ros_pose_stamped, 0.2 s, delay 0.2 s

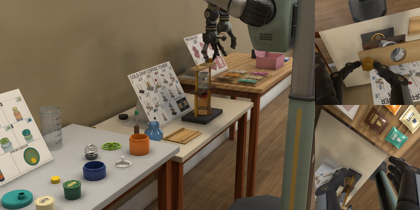R 450 -397 330, -1 0 -100, -79 -62 0, 100, tips 0 -59 145, 23 58 147, 0 58 147, -23 57 147. L 412 -110 306, 1 1 -100, 29 96 1, 32, tips 0 26 145, 23 -103 129, 0 -24 146, -23 -98 133. Base. Camera -481 2008 732, 48 -83 -29, -87 -50 -1
right_pose: {position: {x: 0.4498, y: -0.3972, z: 0.3304}, orientation: {x: 0.900, y: -0.437, z: -0.004, w: 0.001}}
right_gripper: {position: 0.0997}
right_thumb: {thumb_x: 0.0000, thumb_y: -0.0594, thumb_z: 0.1452}
right_index: {index_x: 0.0230, index_y: 0.0581, index_z: 0.1469}
right_middle: {middle_x: 0.0000, middle_y: 0.0580, middle_z: 0.1472}
right_ring: {ring_x: -0.0230, ring_y: 0.0573, ring_z: 0.1470}
left_pose: {position: {x: 0.4122, y: -0.1104, z: 0.3062}, orientation: {x: 0.148, y: 0.989, z: 0.006, w: 0.002}}
left_gripper: {position: 0.0319}
left_thumb: {thumb_x: 0.0000, thumb_y: 0.0256, thumb_z: 0.1453}
left_index: {index_x: 0.0230, index_y: -0.1027, index_z: 0.1292}
left_middle: {middle_x: 0.0000, middle_y: -0.0240, middle_z: 0.1463}
left_ring: {ring_x: -0.0230, ring_y: -0.0985, ring_z: 0.1328}
base: {forward: 0.0000, left: 0.0000, turn_left: 0.000}

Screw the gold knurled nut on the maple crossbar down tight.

right_pose: {position: {x: 0.4495, y: -0.3973, z: 0.3303}, orientation: {x: 0.900, y: -0.437, z: -0.004, w: 0.001}}
right_gripper: {position: 0.1005}
right_index: {index_x: 0.0230, index_y: 0.0575, index_z: 0.1468}
right_middle: {middle_x: 0.0000, middle_y: 0.0584, middle_z: 0.1471}
right_ring: {ring_x: -0.0230, ring_y: 0.0576, ring_z: 0.1470}
left_pose: {position: {x: 0.4122, y: -0.1107, z: 0.3061}, orientation: {x: -0.293, y: 0.956, z: 0.003, w: 0.004}}
left_thumb: {thumb_x: 0.0000, thumb_y: 0.0260, thumb_z: 0.1447}
left_index: {index_x: 0.0230, index_y: -0.1021, index_z: 0.1291}
left_middle: {middle_x: 0.0000, middle_y: -0.0239, middle_z: 0.1462}
left_ring: {ring_x: -0.0230, ring_y: -0.1029, ring_z: 0.1285}
base: {forward: 0.0001, left: 0.0000, turn_left: 0.000}
